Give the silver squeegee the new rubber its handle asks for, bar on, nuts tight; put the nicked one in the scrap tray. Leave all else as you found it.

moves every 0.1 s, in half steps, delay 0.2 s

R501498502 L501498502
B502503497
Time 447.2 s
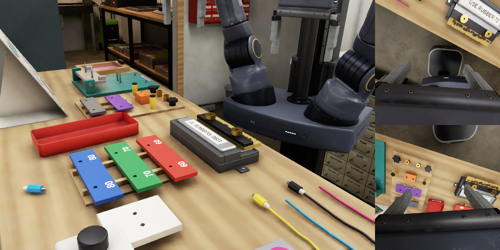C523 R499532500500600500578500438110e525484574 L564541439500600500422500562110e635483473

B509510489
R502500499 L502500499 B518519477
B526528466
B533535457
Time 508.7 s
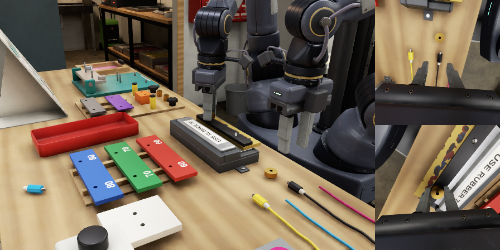C523 R517584455500600500476500403026e549480510 L552575394500600500586500550038e622483403

R501498502500378500500
R501498502500376500500
R501498502500376500500
R501498502500376500500
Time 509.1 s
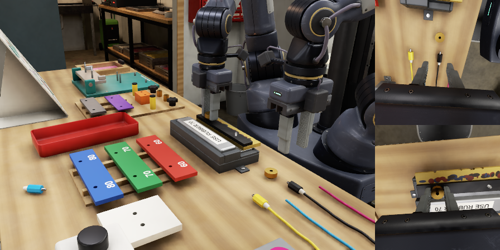C523 R517584454500600500561500420026e544480513 L552575394500600500586500550038e622483403

R501498502500378500500
R501498502500380500500
R501498502500378500500
R501498502500376500500e491502504
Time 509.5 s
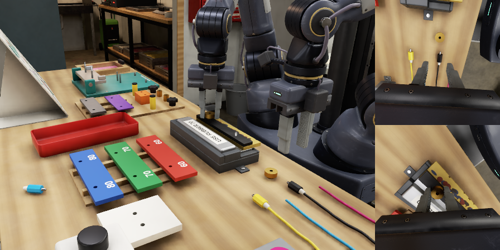C523 R517584454500600500600500497026e540481515 L552575394500600500586500550038e622483403

R501498502500376500500
R500498502500376500500
R500498502500376500500
R500498502500378500500
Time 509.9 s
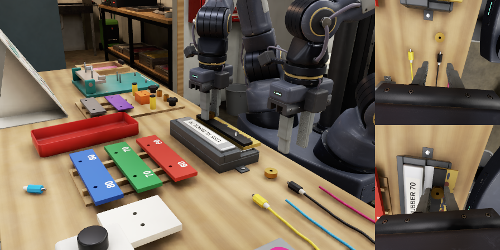C523 R517583455500600500564500577026e538482517 L552575394500600500586500550038e622482403

R500498502500374500500
R500498502500374500500
R500498502500376500500
R500498502500380500500
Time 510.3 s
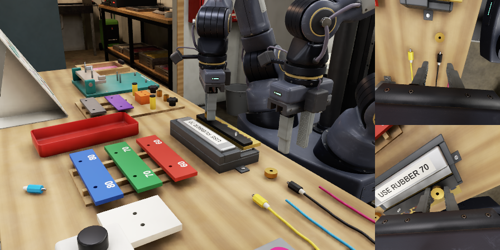C523 R517583455500600500479500598026e535483518 L552575394500600500586500550038e622483403

R500498502500400500500
R500498500500446500500
hold
hold
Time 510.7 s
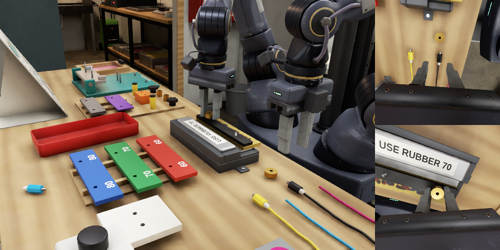C523 R517583455500600500417500556026e532484520 L552575394500600500586500550038e622483403

R500498500500502500512
hold
hold
hold
R501500502500506500500
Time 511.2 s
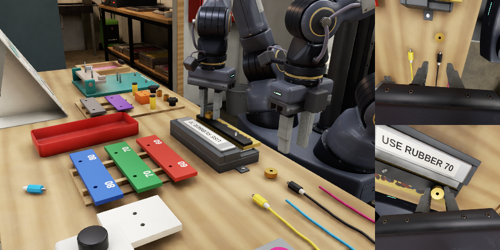C523 R517583455500600500416500553031e531484520 L552575394500600500586500550038e622483403

R503500503500546500500
R503498503500592500500e518494492
R502498500500616500500
R502498500500624502500
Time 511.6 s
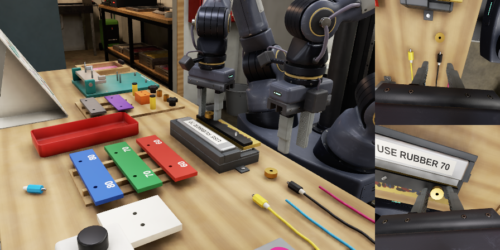C523 R517583455500600500429500571038e532484520 L552575394500600500586500550038e622483403

R500500502501622502500
R501500502500624500500
R502500500500622500500
R502498500500624500500
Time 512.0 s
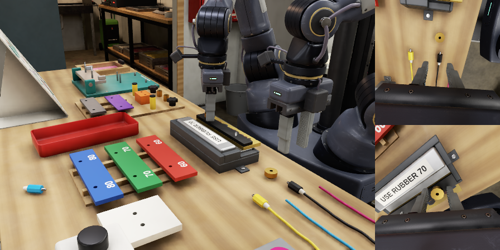C523 R517583455500600501511500599038e535483518 L552575394500600500586500550038e622483403

R502498500500624500500
R501498502500622500500
R501498502500624500500
R501500502500622500500
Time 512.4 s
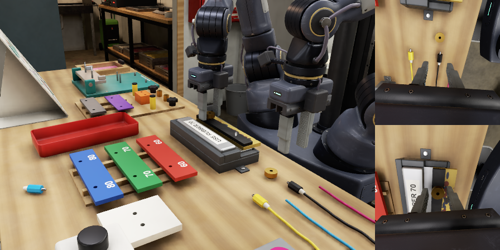C523 R517583455500600500585500553038e538482517 L552575394500600500586500550038e622483403

R501500502500622500500e520494486
R502500500500622500500
R502498500502622500500
R501498502502624500500
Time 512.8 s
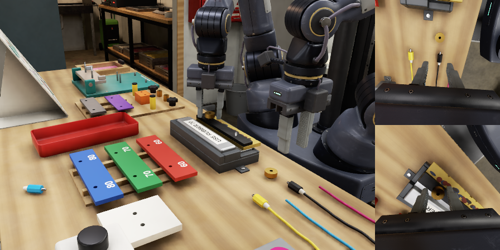C523 R517583455500600500595499468038e541481515 L552575394500600500586500550038e622483403

R501498502500624500500
R502498500500622502500
R502500500500622502500
R502500500500622500500
